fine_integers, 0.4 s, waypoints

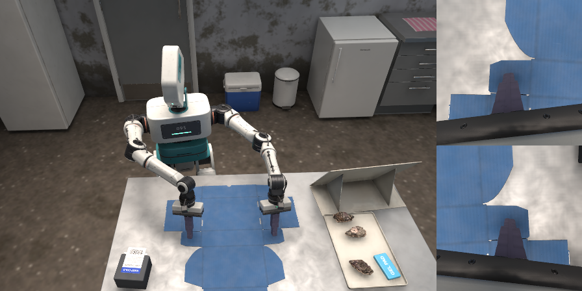R 647 -27 23, 31 -4 -95, -35 -94 -7, 0. L 705 346 25, 31 -5 -95, 5 -100 7, 0. Base. Camera 1539 -30 1333, -74 12 -66, 17 98 -2
64693,-2705,2325,-30397,5612,-4888,0,70507,34632,2472,30426,898,4788,0,0,0,0

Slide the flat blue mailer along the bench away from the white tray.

64630,-2637,1224,-30510,5372,-4776,0,70496,34614,1391,30497,965,4780,35,-15,-7,1
